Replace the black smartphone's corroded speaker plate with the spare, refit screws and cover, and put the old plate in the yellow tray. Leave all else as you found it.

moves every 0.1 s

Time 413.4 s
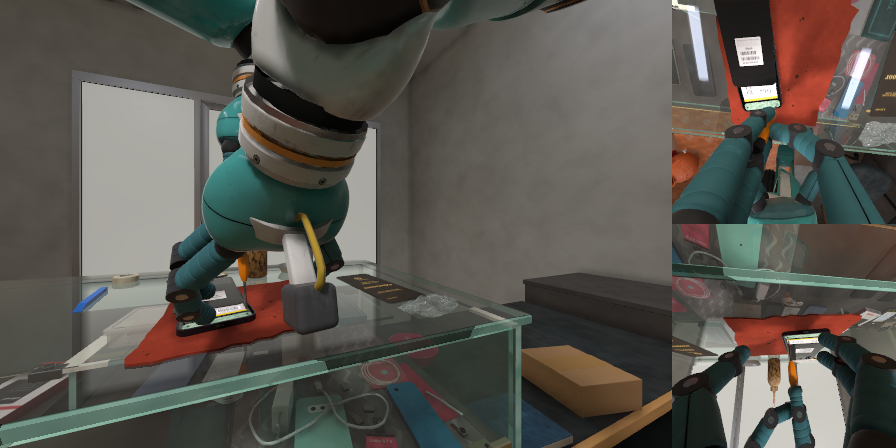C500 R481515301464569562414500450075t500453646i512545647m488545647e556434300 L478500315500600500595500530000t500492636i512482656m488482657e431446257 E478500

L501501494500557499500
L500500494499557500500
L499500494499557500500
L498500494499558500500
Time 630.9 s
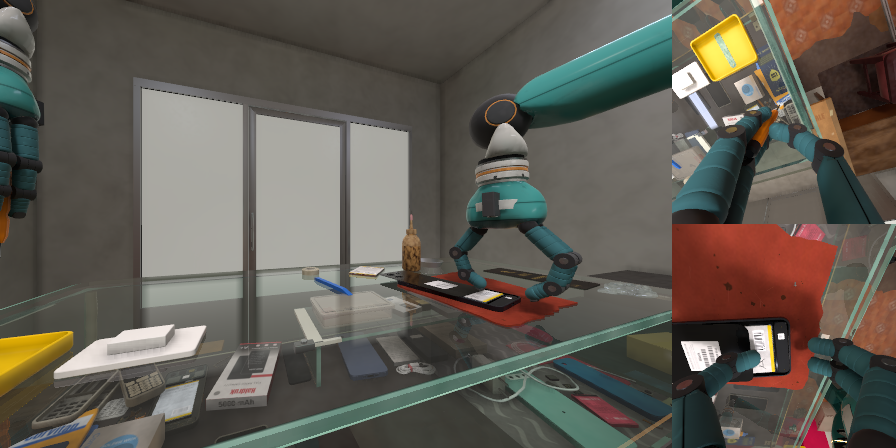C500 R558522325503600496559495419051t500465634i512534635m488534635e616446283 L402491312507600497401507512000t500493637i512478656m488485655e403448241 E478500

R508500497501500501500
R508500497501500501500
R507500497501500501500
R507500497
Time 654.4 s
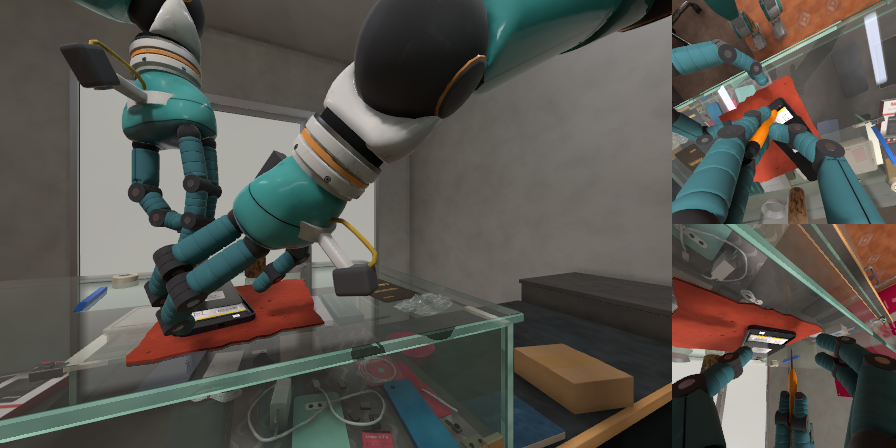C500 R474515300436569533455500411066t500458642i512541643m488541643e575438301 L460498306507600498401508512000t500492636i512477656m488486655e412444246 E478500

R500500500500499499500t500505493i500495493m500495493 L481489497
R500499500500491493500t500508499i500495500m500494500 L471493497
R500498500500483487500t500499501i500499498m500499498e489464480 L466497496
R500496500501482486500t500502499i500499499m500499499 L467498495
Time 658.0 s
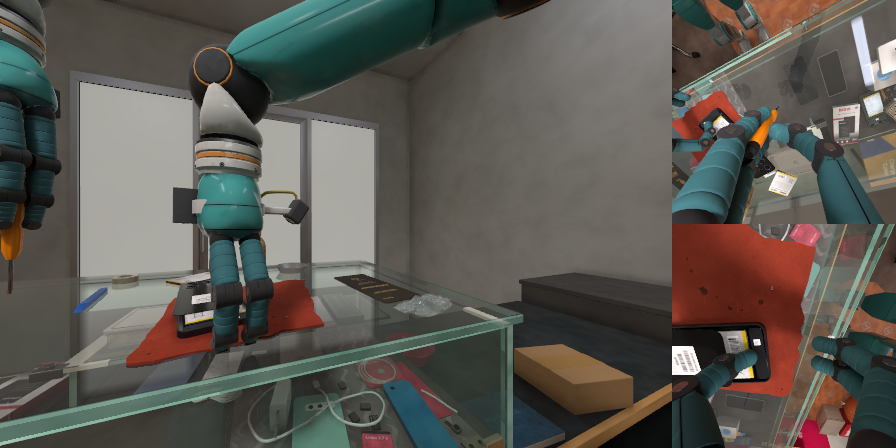C500 R473525303500600500560500420056t500463635i512536636m488536636e543437298 L422494301507600498401507512000t500492636i512477656m488486655e396446232 E478500

R501502499
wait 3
R501503499
R501503499499500499500t500499501
R501501500495500497500
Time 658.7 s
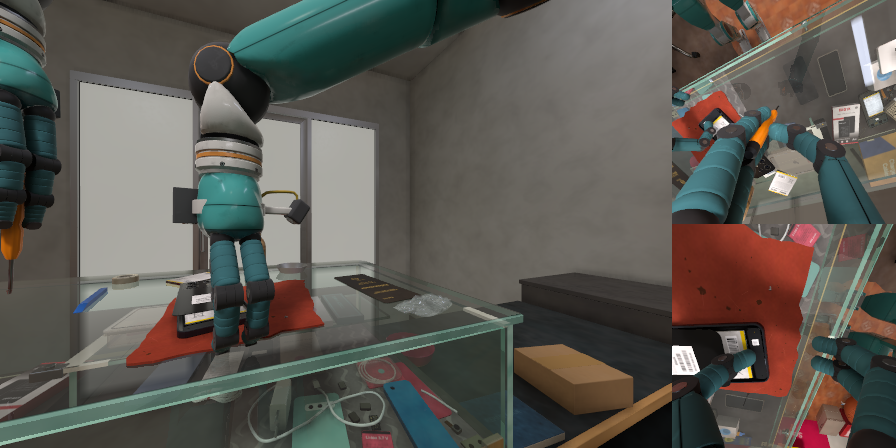C500 R474525302500600501560501420057t500462635i512536636m488536636e544437298 L422494301507600498401507512000t500492636i512477656m488486655e396446232 E478500

R500499500491500494500
R500499500490500493500t500500501
R500499500490500493500e486511502
R500498501489500493500t500501501
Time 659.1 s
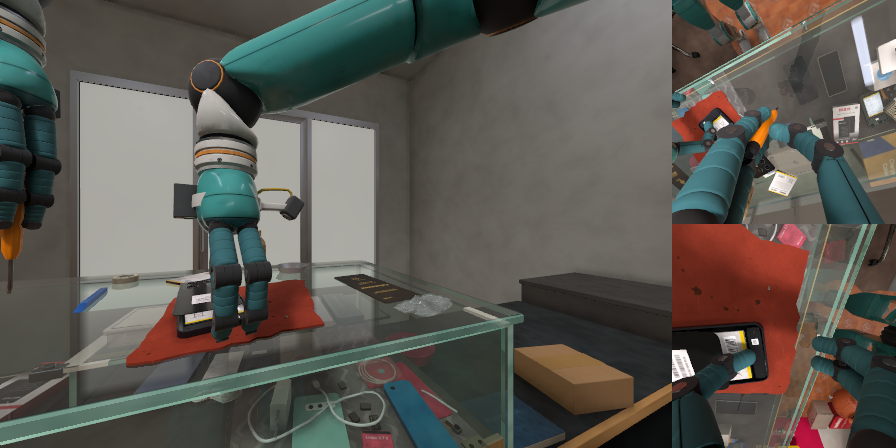C500 R473523302508599488559486420057t500462635i512536636m488536636e540441299 L422494301507600498401507512000t500493636i512477656m488486655e396446232 E478500

R500498501490499493500
R501500500494499495500
hold
hold
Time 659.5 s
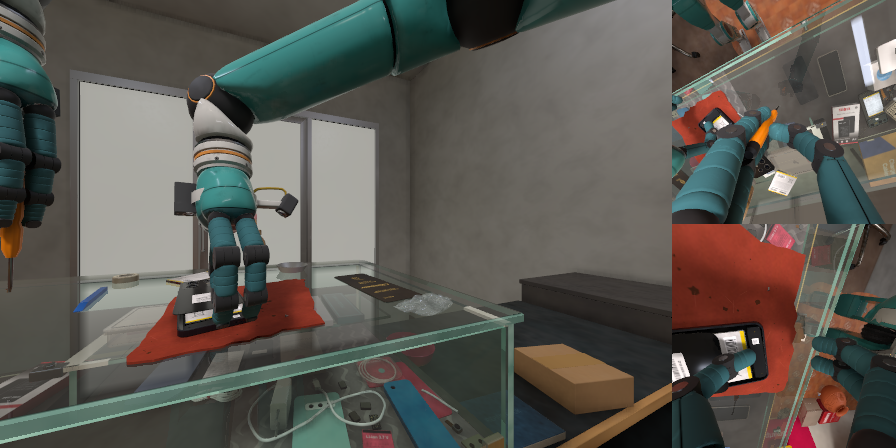C500 R473522303515597480558475422057t500462636i512536636m488536636e536444300 L422494301507600498401507512000t500492636i512477656m488486655e396445231 E478500

R501501499495500496500
R500499500491500494500t500502500
R500499501489500493500
R500499501490500492500
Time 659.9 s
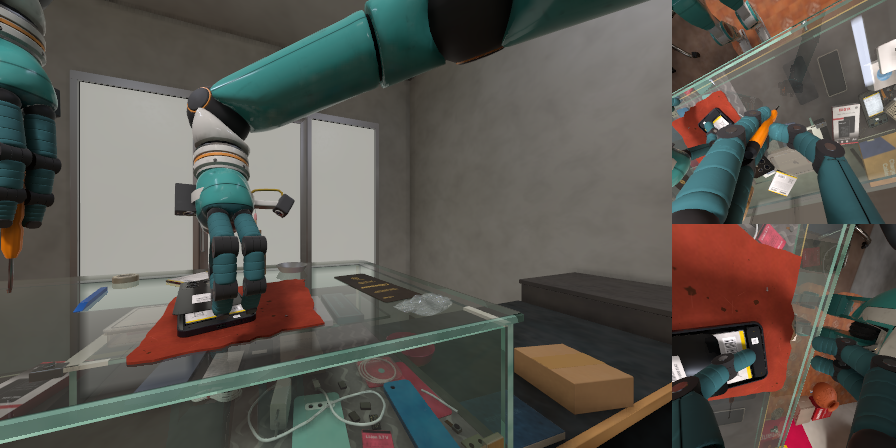C500 R473520303521593471556464425057t500462636i512536636m488536636e532448300 L422494301507600498401507512000t500492636i512477656m488486655e396445232 E478500

R500498500490500492500t500503500e479516495
R499498500490500493500
R500499500494500496500
R500500500t500499500
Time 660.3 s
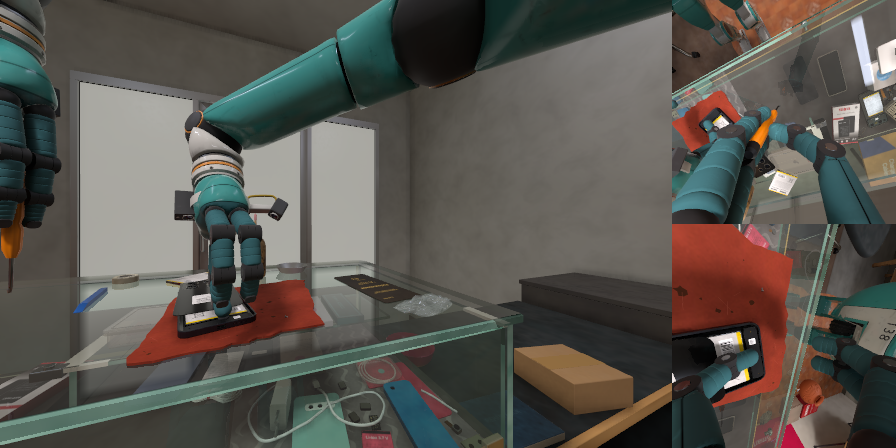C500 R473520303530587460552450430054t500465635i512536636m488536636e525455298 L422494301507600498401507512000t500492636i512477656m488486655e396446232 E478500

Rt500498500
hold
hold
hold
R501498500501500501500
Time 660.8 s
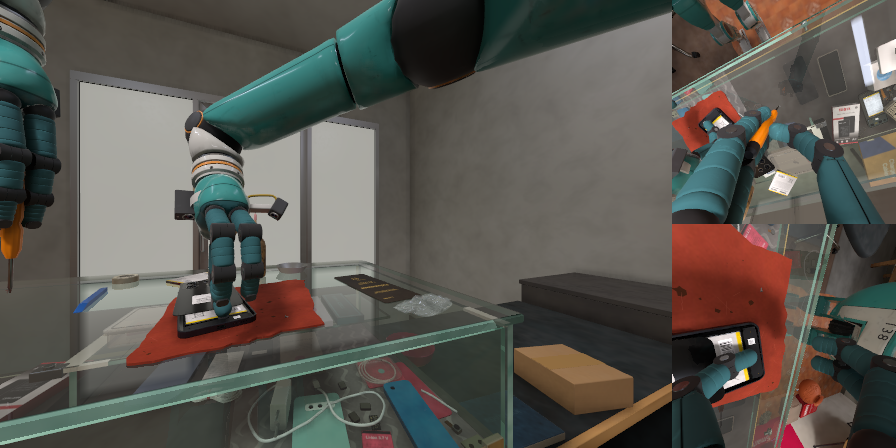C500 R473520303530587460552450430056t500463635i512536636m488536636e525455298 L422494301507600498401507512000t500492636i512477656m488486655e396446231 E478500

R502496500504500503500
R504497501510500507500
R505501501515500510500e531471503
R506503500517500512500e533470501
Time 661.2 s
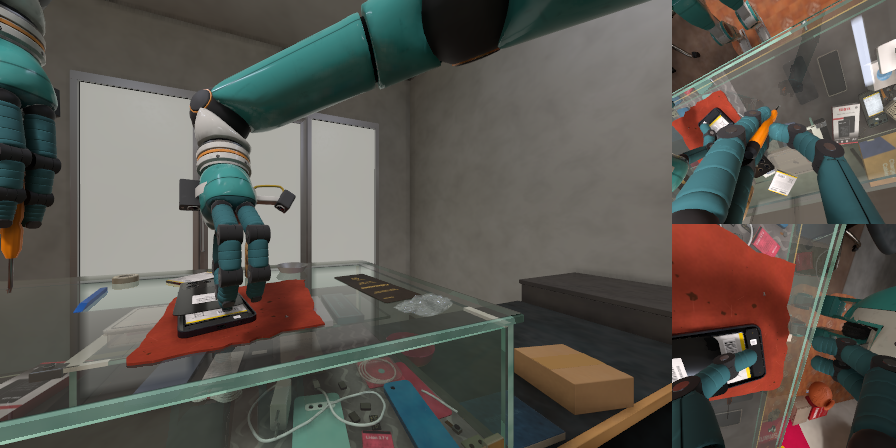C500 R474519304521594473556466425056t500463635i512536636m488536636e533446299 L422494301507600498401507512000t500492636i512477656m488486655e396445231 E478500

R507504499517501512500e533473499
R507503500517501513500e531475497
R506505499516500512500e526479496
R503503499510500507500e515488497
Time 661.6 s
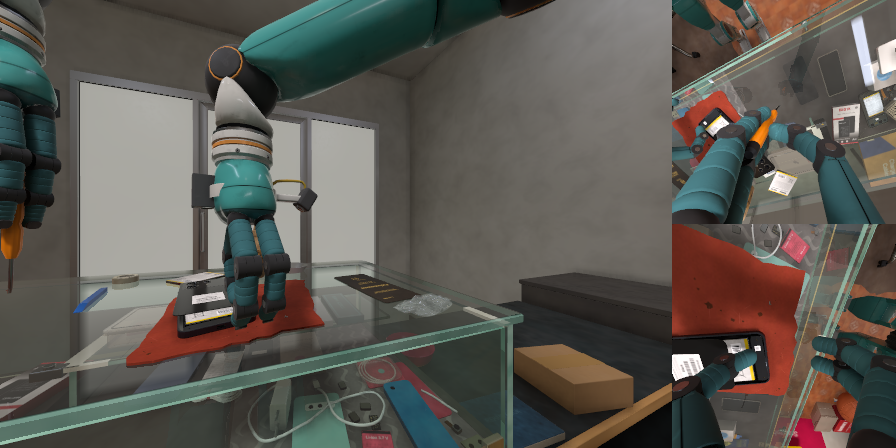C500 R477521304502600498560497420056t500463635i512536636m488536636e546435298 L422494301507600498401507512000t500492636i512477656m488486655e396446232 E478500

hold
hold
R500501500
hold
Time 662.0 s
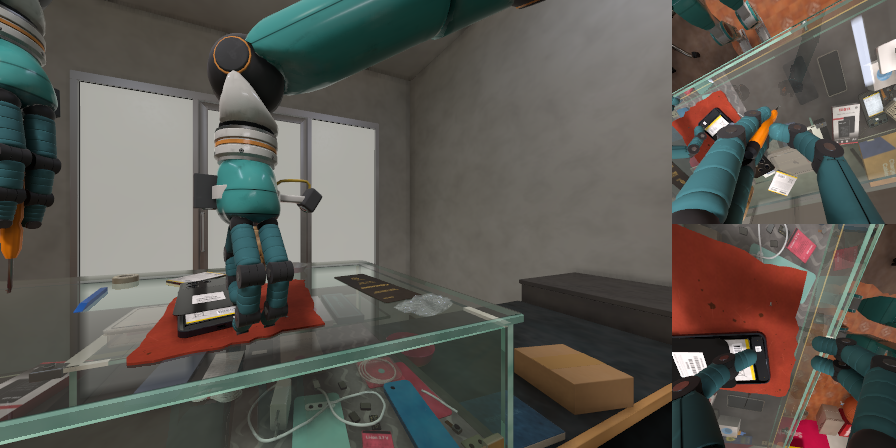C500 R477521304500600500559500420056t500463635i512536636m488536636e547435298 L422494301507600498401507512000t500493636i512477656m488486655e396446231 E478500

hold
Rt500496505i500505506m500505506
Rt500496506
hold
hold
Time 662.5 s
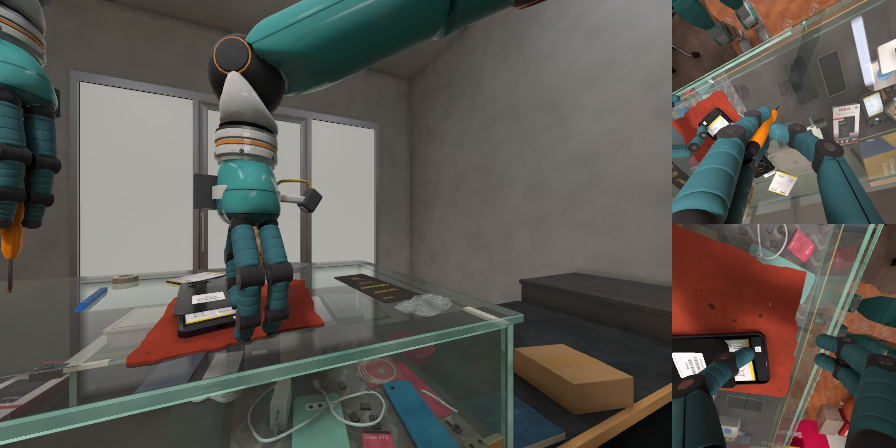C500 R477521304500600500559500420065t500459641i512541642m488541642e547435298 L422494301507600498401507512000t500492636i512477656m488486655e396445231 E478500

hold
hold
Rt500499500
hold
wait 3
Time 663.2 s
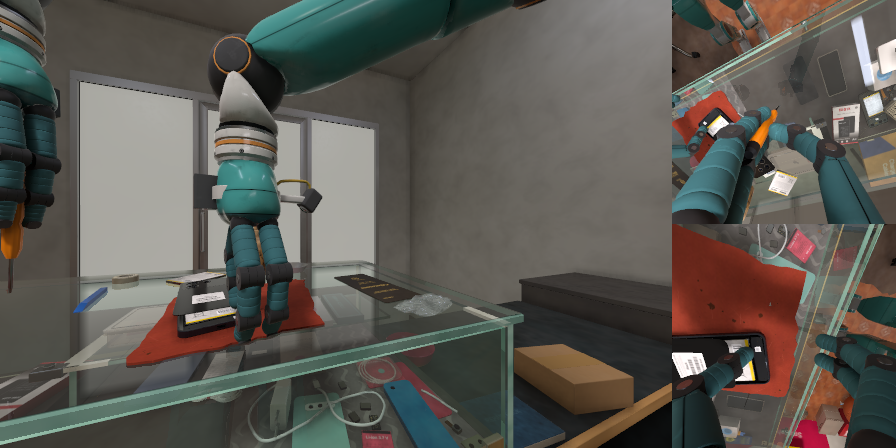C500 R477521304500600500559500420066t500458642i512541642m488541642e547435298 L422494301507600498401507512000t500492636i512477656m488486655e396446232 E478500

hold
R500501499
R501503499
R501504499
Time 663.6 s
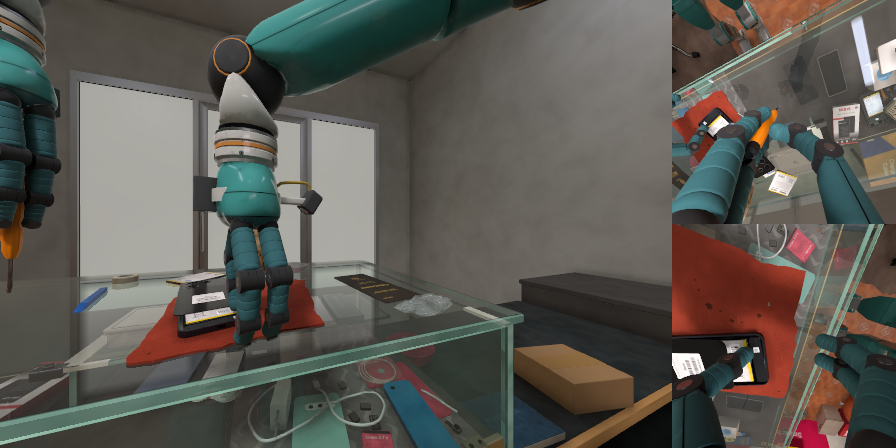C500 R477522304500600500559500420066t500458642i512541642m488541642e547435298 L422494301507600498401507512000t500493636i512477656m488486655e396446232 E478500

R501504499
hold
hold
hold
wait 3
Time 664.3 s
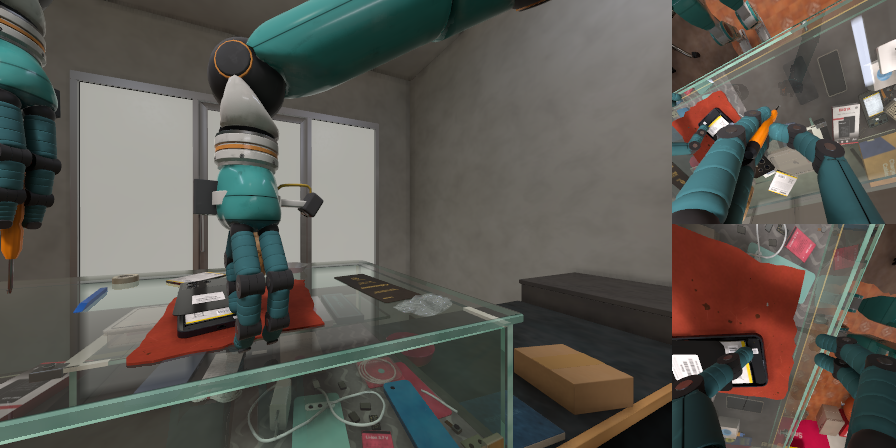C500 R477523303500600501559501419067t500457641i512541642m488541642e547435298 L422494301507600498401507512000t500492636i512477656m488486655e396446232 E478500

R501501499t500501500
hold
R501501498
hold
R501501499
hold
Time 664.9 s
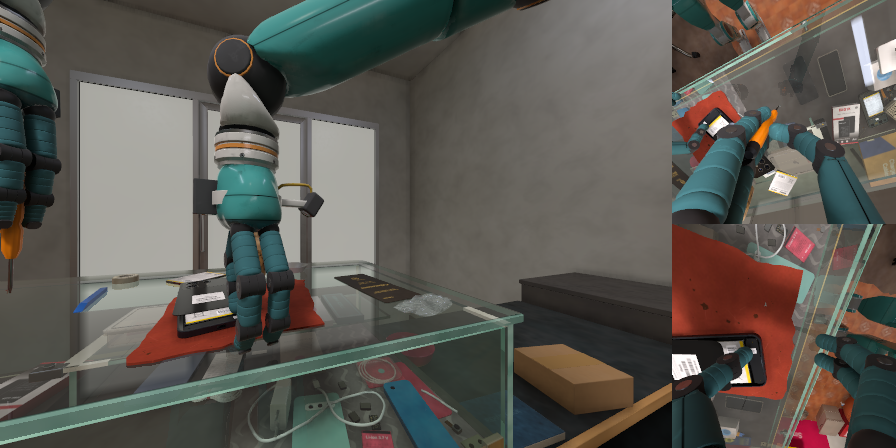C500 R478523303500600501559500420067t500457641i512541642m488541642e548435298 L422494301507600498401507512000t500493636i512477656m488486655e396446232 E478500

Rt500502500
hold
hold
R501502499
Rt500503500
hold
R501502499
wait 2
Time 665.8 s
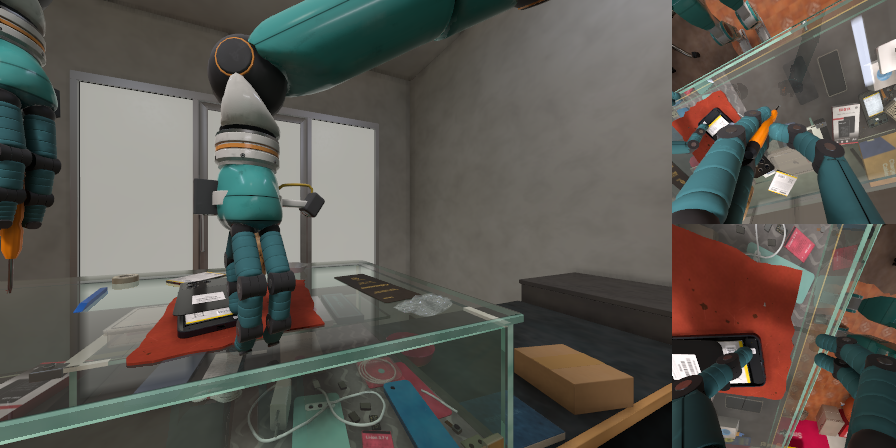C500 R478523303500600501559501420067t500457641i512541642m488541642e548435298 L422494301507600498401507512000t500492636i512477656m488486655e396446232 E478500

R501502499t500504500
R502502498
hold
hold
R500500500
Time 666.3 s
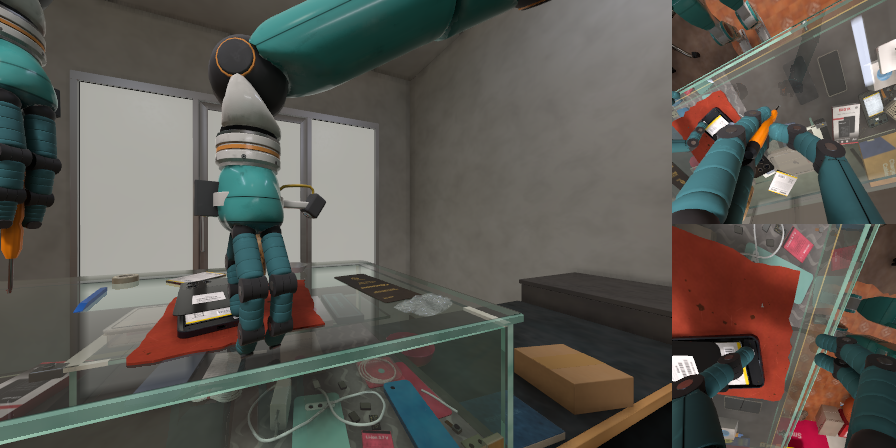C500 R478523302500600501559500420065t500458642i512541642m488541642e548435298 L422494301507600498401507512000t500492636i512477656m488486655e396446232 E478500

hold
Rt500502500
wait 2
R500500500498500499500t500501500
R499500501496500498500
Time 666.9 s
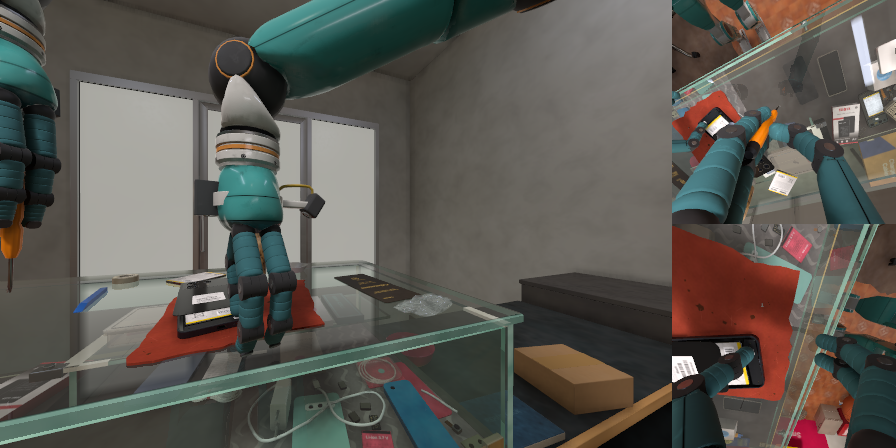C500 R478523303501600498559498420065t500459642i512541642m488541642e548435299 L422494301507600498401507512000t500492636i512477656m488486655e396445232 E478500

R499500501495499496500
R499499501493500495500e490506501
R499498501491500494500
R499498502490500493500
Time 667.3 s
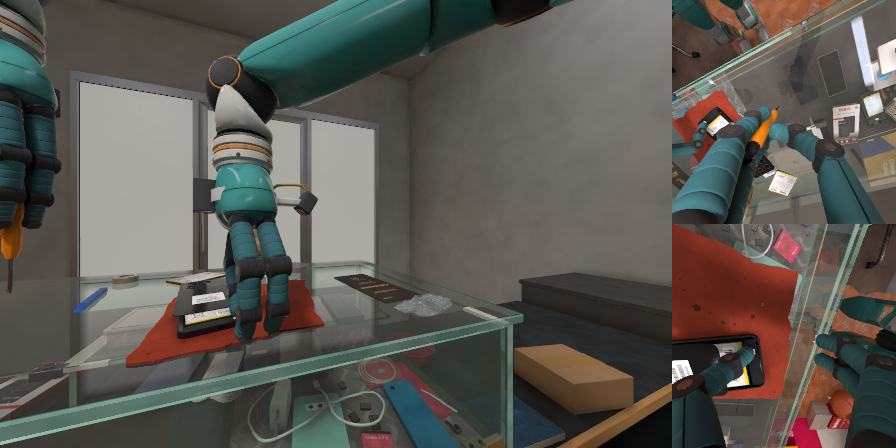C500 R478521303509599488559485421065t500459641i512541642m488541642e544438299 L422494301507600498401507512000t500492636i512477656m488486655e396446232 E478500

R499498502490500493500
R499498502490499493500
R499498502490499493500t500500501
R499498502491500493500
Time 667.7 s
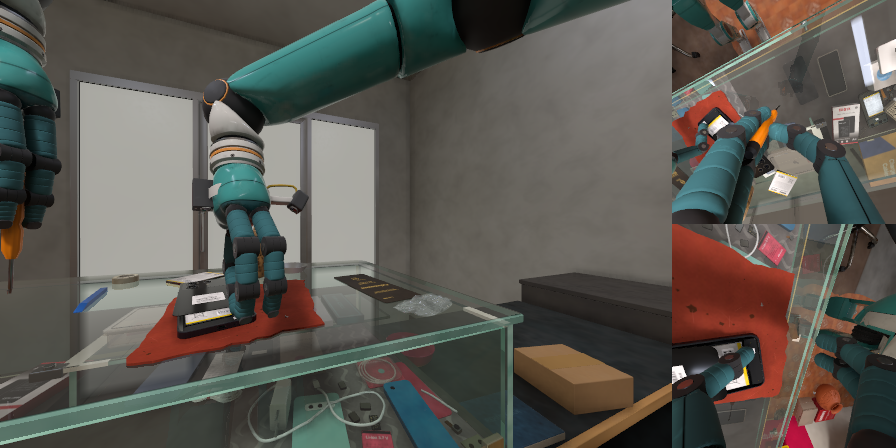C500 R477520304519595475557468424065t500459642i512541642m488541642e538444300 L422494301507600498401507512000t500492636i512477656m488486655e396446232 E478500

R500500501494500496500
hold
Rt500499499
hold
hold
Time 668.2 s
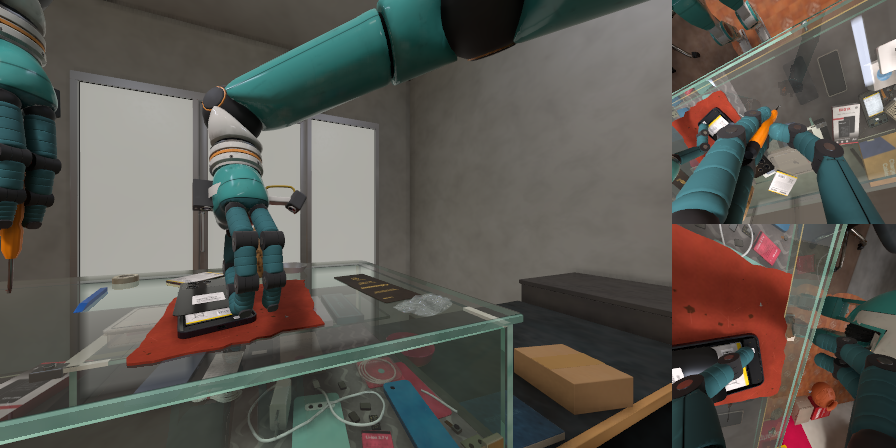C500 R477519304521594472556465425066t500458641i512541642m488541642e536446300 L422494301507600498401507512000t500493636i512477656m488486655e396446232 E478500

hold
R499500501495499496500
R499499502492499494500t500500501
R498499503491500494500e481514497
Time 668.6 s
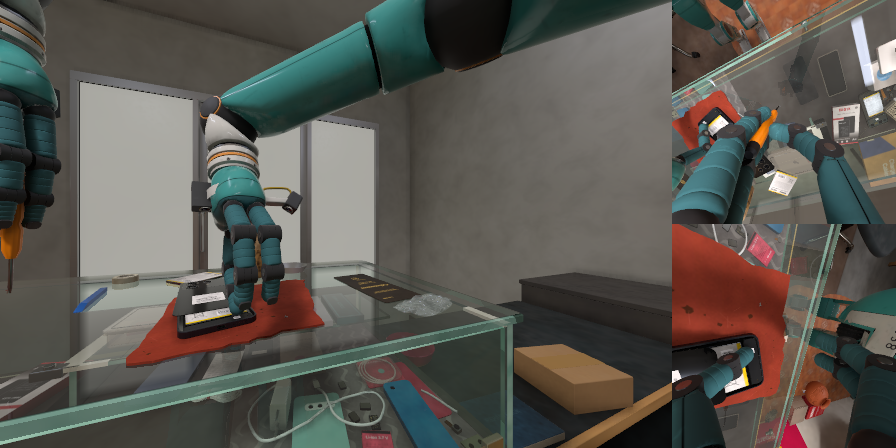C500 R477518304526590465554457428065t500458641i512541642m488541642e533449300 L422494301507600498401507512000t500492636i512477656m488486655e396446232 E478500

R499500503492500494500t500499501
R499500502492500494500
R499500502492500494500
R500501501
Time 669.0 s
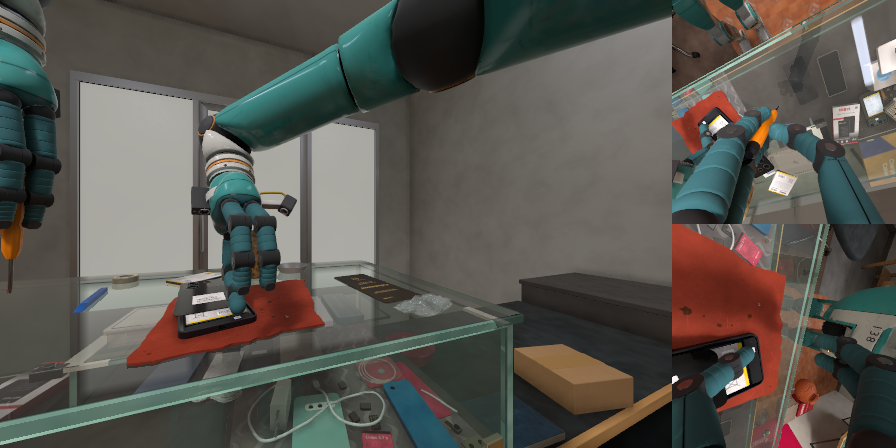C500 R476517305532584456550445433064t500459641i512541642m488541642e525455298 L422494301507600498401507512000t500492636i512477656m488486655e396446232 E478500

hold
R501502499499500499500t500497501
hold
hold
Rt500497500
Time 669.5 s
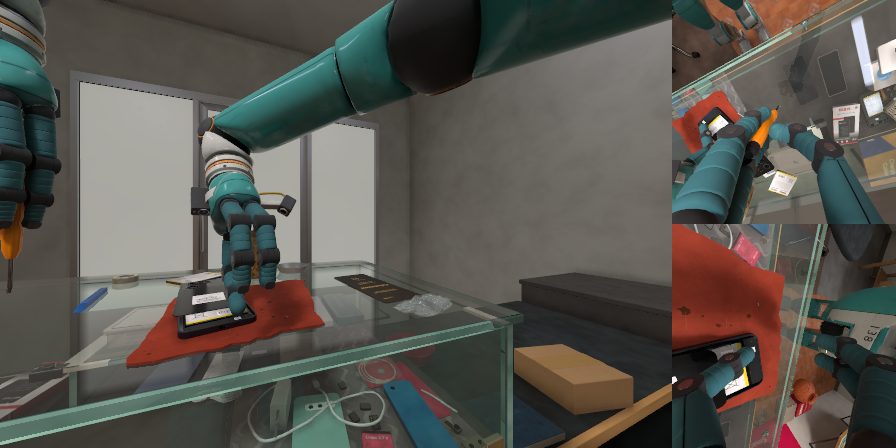C500 R476517305533583455549445433065t500459642i512541642m488541642e524456298 L422494301507600498401507512000t500493636i512477656m488486655e396446232 E478500

R501502500
R500500500t500496500
R500497501t500496501
R499493502
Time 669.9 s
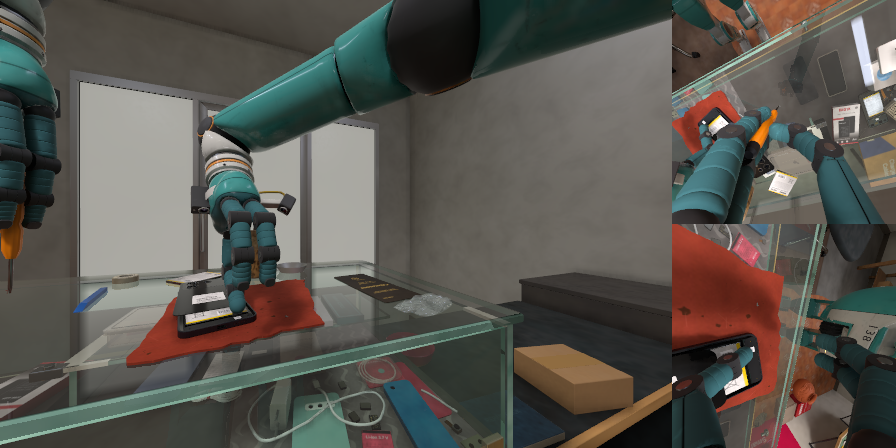C500 R476516305533583455549444433067t500456642i512541642m488541642e524456298 L422494301507600498401507512000t500492636i512477656m488486655e396446232 E478500

R499492502501500501500
R497495501506500504500t500501499
R496500502511500507500t500502499e516478501
R495503502514500510500e521475501
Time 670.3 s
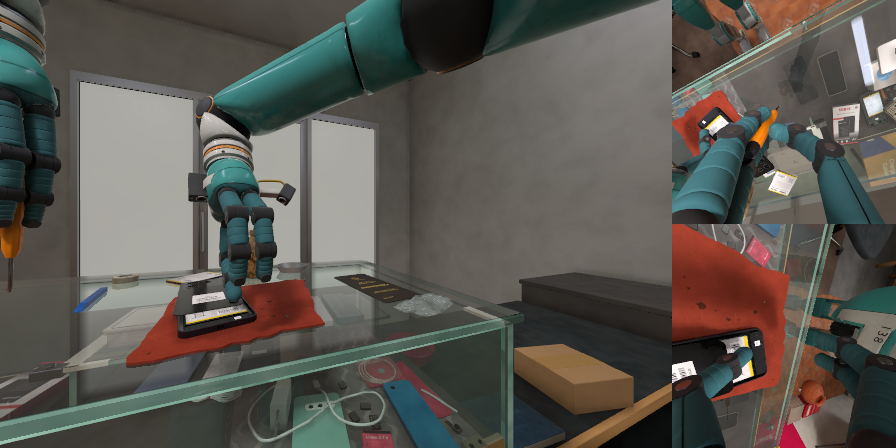C500 R475515306527590465553456428067t500457641i512541642m488541642e527451298 L422494301507600498401507512000t500492636i512477656m488486655e396445231 E478500

R494506502516500512500t500501500e524476502
R494506502516500512500e524477500
R494508502516500512500e522480500
R494506503517500512500e520480498
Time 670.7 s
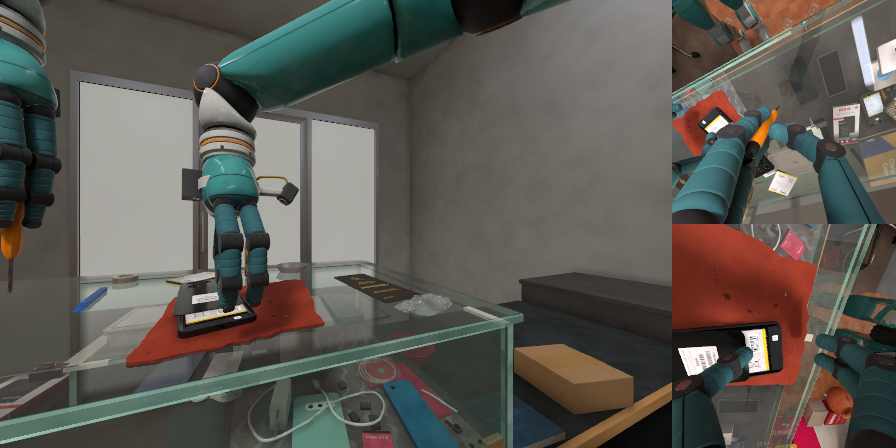C500 R471518308509599488559485421066t500457641i512541642m488541642e536441298 L422494301507600498401507512000t500492636i512477656m488486655e396445232 E478500

R495506502516500511500e517482496
R496503501510500507500
hold
hold
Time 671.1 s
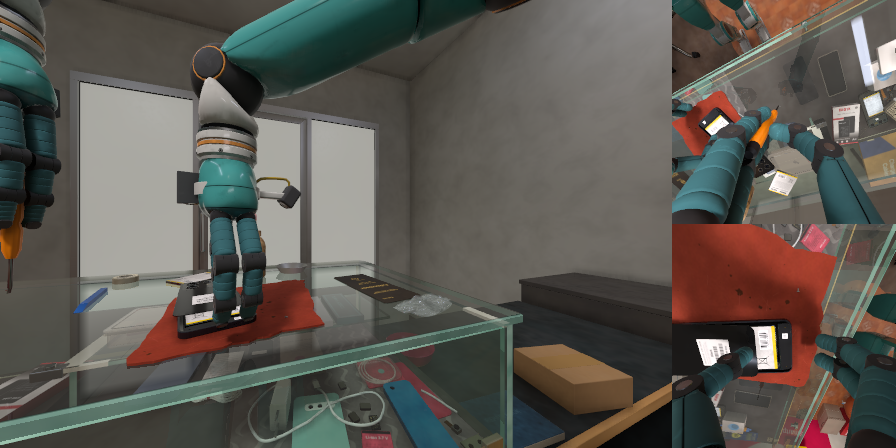C500 R470520308500600500560500420066t500458641i512541642m488541642e541436297 L422494301507600498401507512000t500493636i512477656m488486655e396446232 E478500

hold
hold
hold
hold
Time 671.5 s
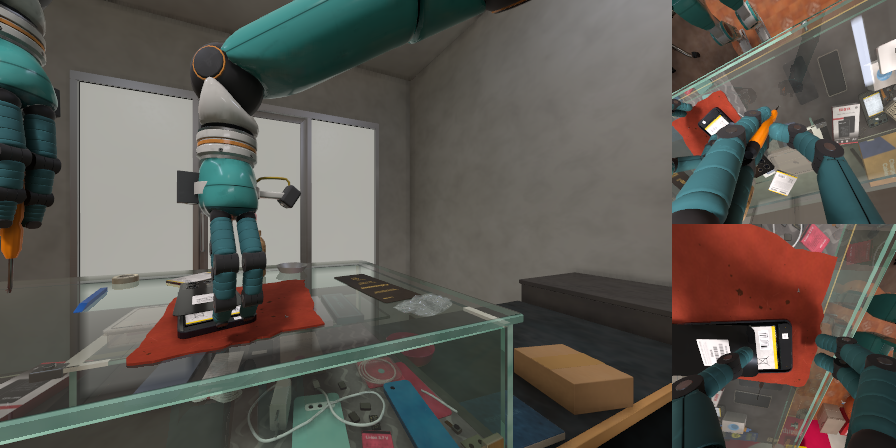C500 R470520308500600500560500420066t500458641i512541642m488541642e541436297 L422494301507600498401507512000t500492636i512477656m488486655e396446232 E478500

hold
R502501496t500496504i500504504m500504504
R505501491t500493504i500507504m500507504
R506500490500500501500
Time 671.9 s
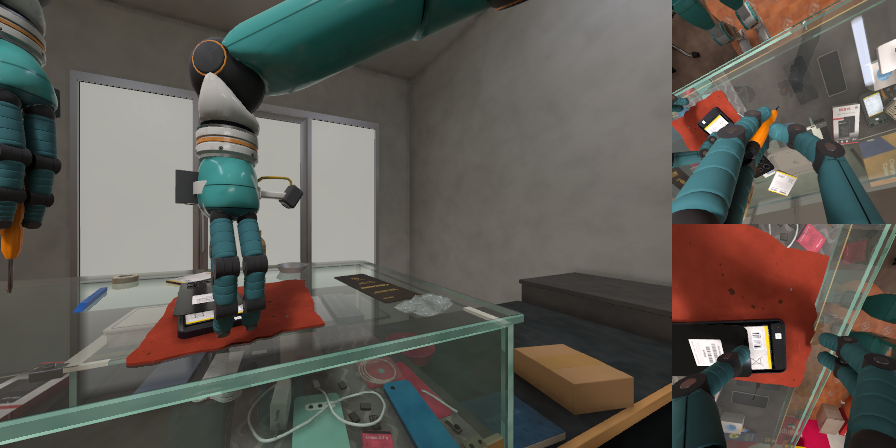C500 R471520306500600500560500420077t500452645i512547646m488547646e542436297 L422494301507600498401507512000t500492636i512477656m488486655e396446231 E478500

R505501490
R505501490
R505501490
R505500490e502494497
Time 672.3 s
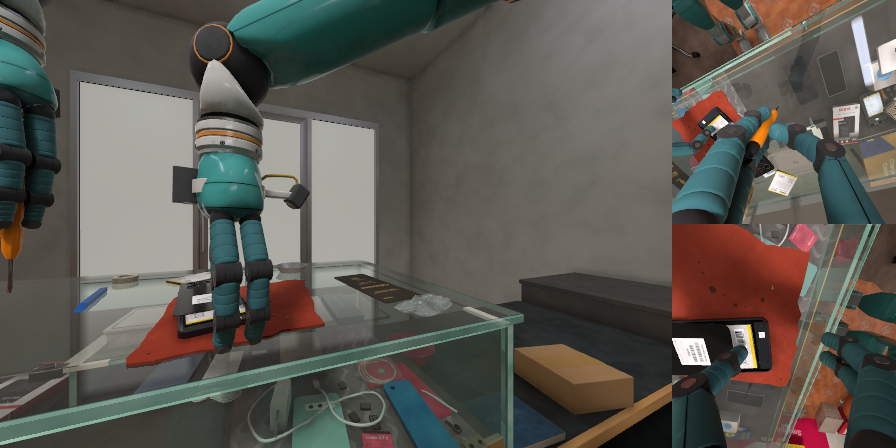C500 R474520302500600500560500420080t500450645i512548646m488548646e544434297 L422494301507600498401507512000t500493636i512477656m488486655e396446231 E478500

R505501490
R505501490
R505501491
R503500494
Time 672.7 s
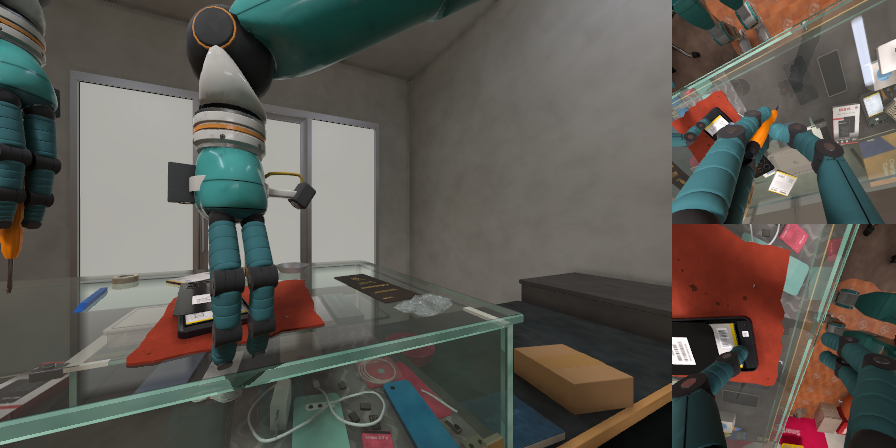C500 R476520298500600500560500420080t500450645i512548646m488548646e546432296 L422494301507600498401507512000t500493636i512477656m488486655e396446231 E478500

hold
hold
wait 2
R500502500
R500503499
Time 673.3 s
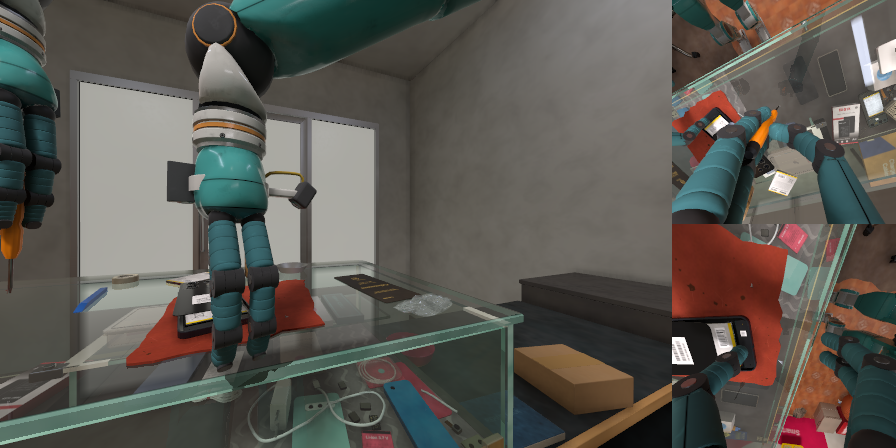C500 R476521297500600500560500420080t500450645i512548646m488548646e546432296 L422494301507600498401507512000t500492636i512477656m488486655e396446231 E478500

R500504499
R501503499
R501503499
R501503500
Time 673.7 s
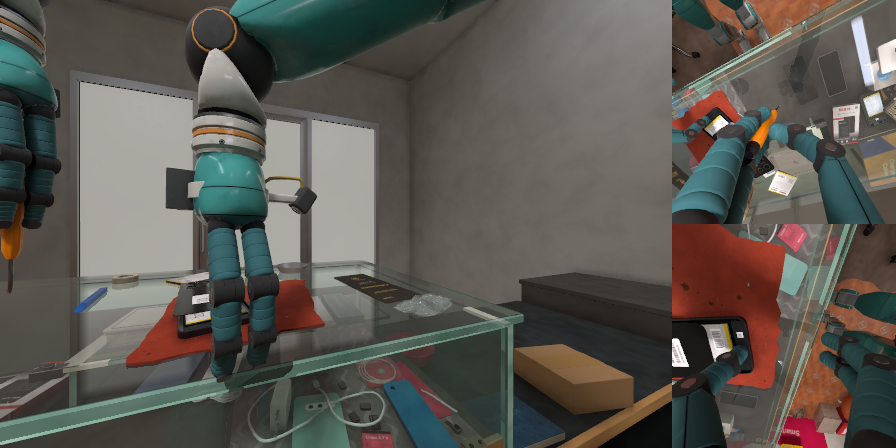C500 R476522297500600500560500420080t500450645i512548646m488548646e546432296 L422494301507600498401507512000t500492636i512477656m488486655e396446232 E478500

hold
R500502500
hold
Rt500501500
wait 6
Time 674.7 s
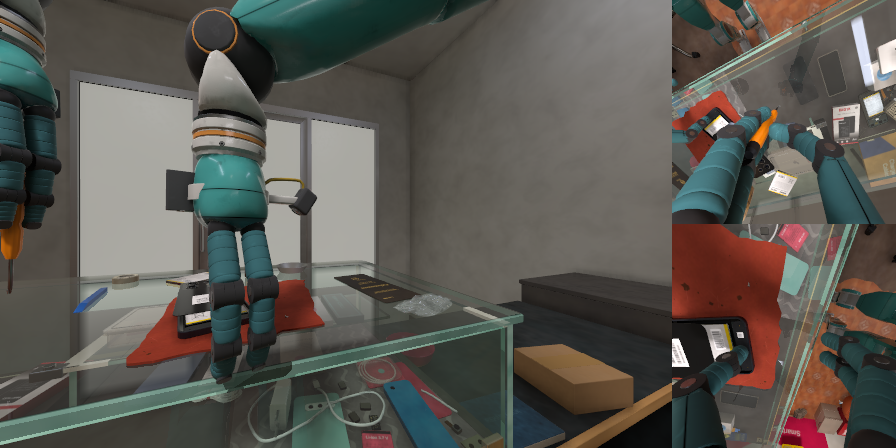C500 R476522297499600501560501420080t500451645i512548646m488548646e546432296 L422494301507600498401507512000t500492636i512477656m488486655e396446232 E478500

R500501501
hold
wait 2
Rt500499501
hold
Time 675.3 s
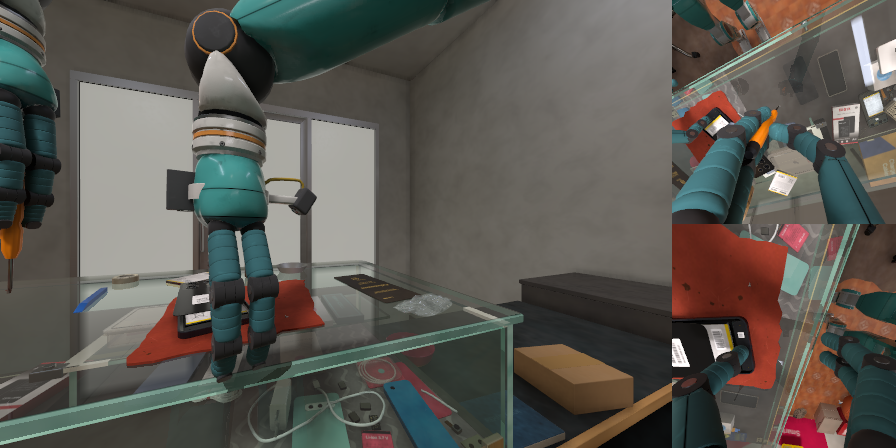C500 R476522297499600500560501420079t500451646i512548646m488548646e546433296 L422494301507600498401507512000t500493636i512477656m488486655e396446232 E478500

hold
hold
R500502501
Rt500499500
R499502501
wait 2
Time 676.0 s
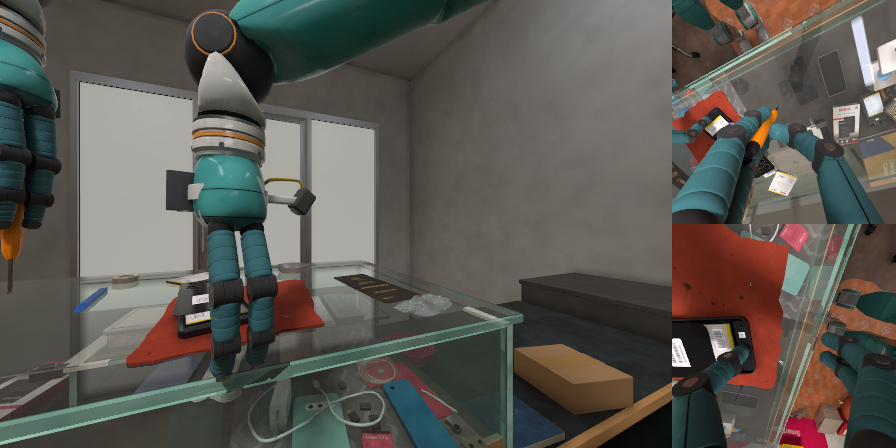C500 R476522298499600501560501420079t500452646i512548646m488548646e546433296 L422494301507600498401507512000t500492636i512477656m488486655e396446232 E478500

hold
Rt500498499
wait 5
R500501501
hold
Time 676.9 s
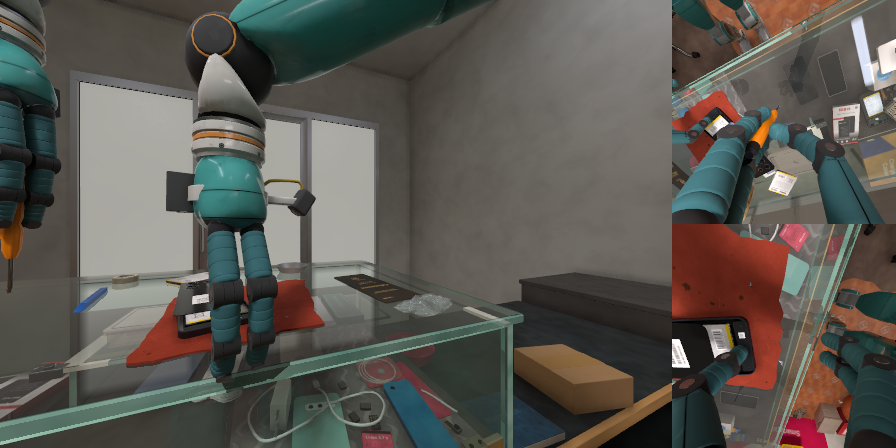C500 R476522298500600500560500420080t500450645i512548646m488548646e545433297 L422494301507600498401507512000t500493636i512477656m488486655e396446232 E478500

hold
R500501500t500499501
hold
Rt500500501
hold
hold
hold
R500501501
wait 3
Rt500499499
hold
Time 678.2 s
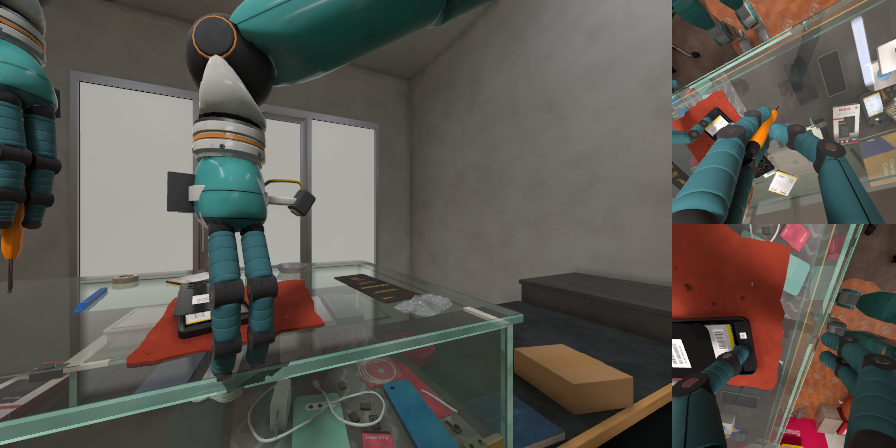C500 R476522298499600500560501420080t500451645i512548646m488548646e545433297 L422494301507600498401507512000t500492636i512477656m488486655e396446232 E478500

hold
R500499500
R500496500
R500495500
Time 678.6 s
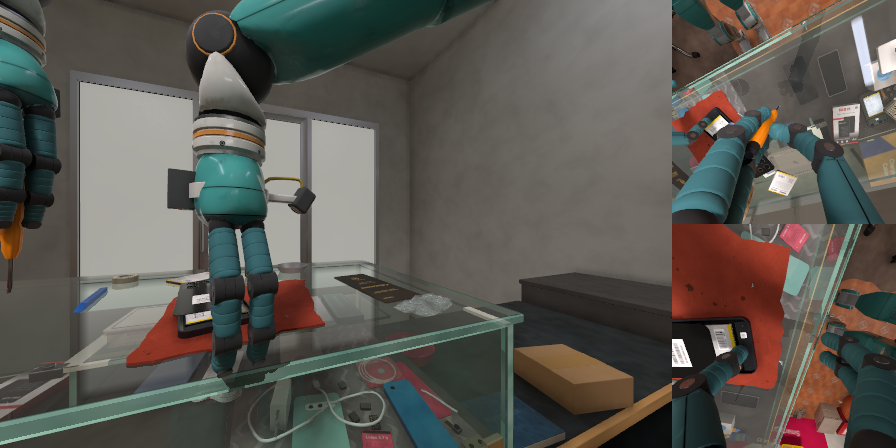C500 R476521298500600500560500420080t500451645i512548646m488548646e546433297 L422494301507600498401507512000t500493636i512477656m488486655e396446231 E478500

R500495499e499495497
hold
R500499500
hold
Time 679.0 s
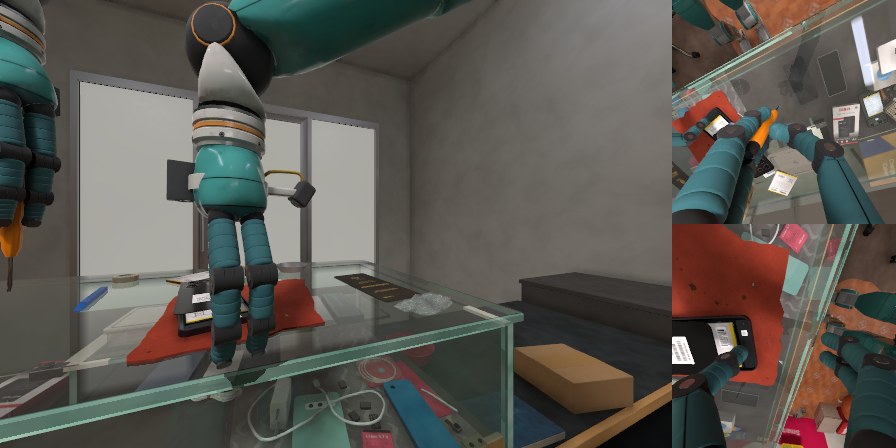C500 R476520298500600500560500420080t500451645i512548646m488548646e546431296 L422493301507600498401507512000t500492636i512477656m488486655e396445232 E478500

hold
hold
R498501502t500504501i500495500m500495500
R496501505t500510493i500488490m500488490
R495501506t500511494i500493497m500493497
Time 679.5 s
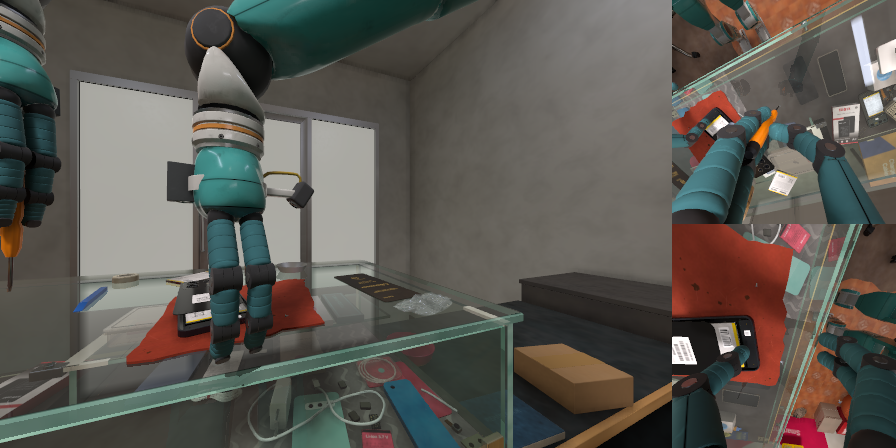C500 R475520299500600500560500420069t500455644i512542644m488542644e545432296 L422493301507600498401507512000t500492636i512477656m488486655e396445232 E478500

R495501507t500516498i500489499m500489499
R496501506t500501497i500498495m500498495
R496500506t500504497i500497499m500497499
R497500504t500512496i500491498m500491498
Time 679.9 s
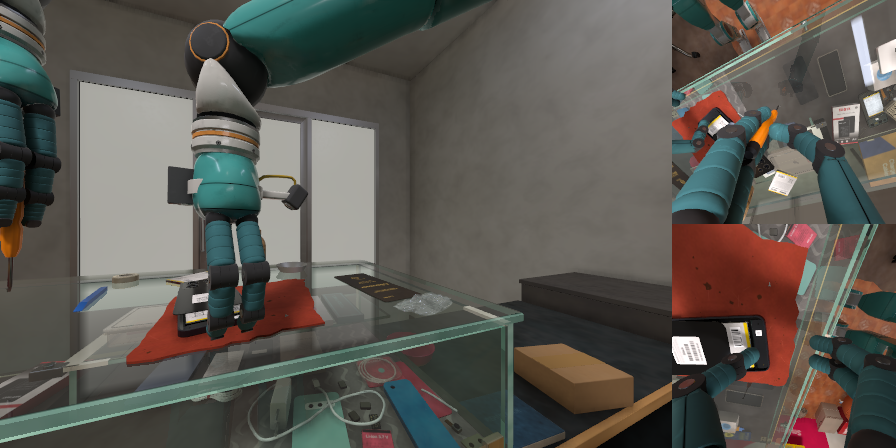C500 R473520301500600500560500420053t500465639i512535639m488535639e543434297 L422493301507600498401507512000t500493636i512477656m488486655e396445232 E478500

Rt500498497i500502497m500502497
Rt500501500i500498498m500498498
Rt500509498i500492497m500492497
Rt500495499i500504499m500504499
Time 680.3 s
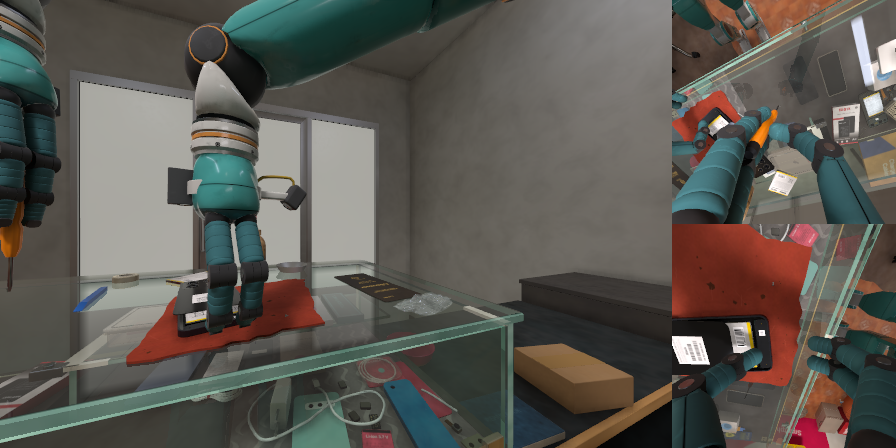C500 R473521302500600500560500420042t500471637i512530637m488530637e543434297 L422493301507600498401507512000t500493636i512477656m488486655e396445232 E478500

Rt500498500i500500499m500501499
Rt500489500i500508499m500508499
Rt500494499
Ri500504500
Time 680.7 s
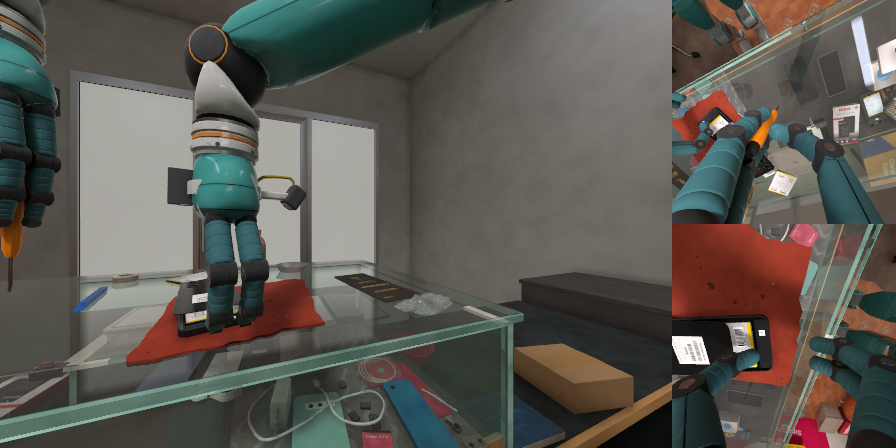C500 R473521302500600500560500420053t500464636i512535636m488535636e543434297 L422493301507600498401507512000t500492636i512477656m488486655e396445232 E478500

R500503500
R500506500
R500507500
R500506500
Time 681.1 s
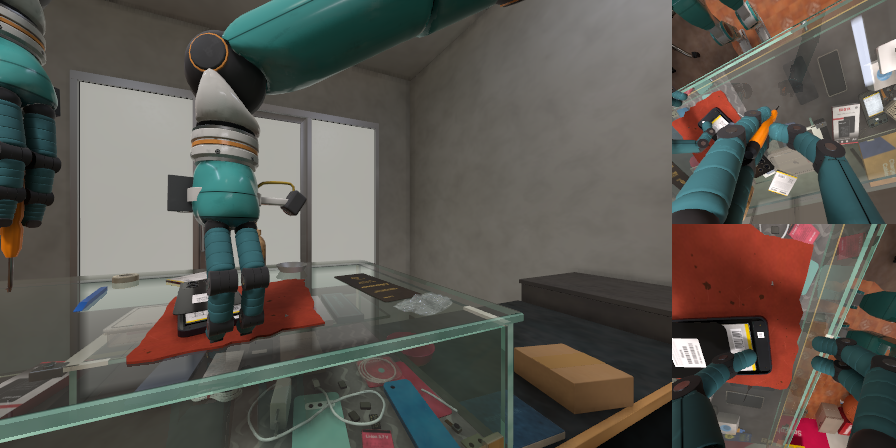C500 R473522302500600500560500420056t500463635i512536636m488536636e543435297 L422493301507600498401507512000t500492636i512477656m488486655e396445232 E478500

R500505500
R500503500
R501502499
hold
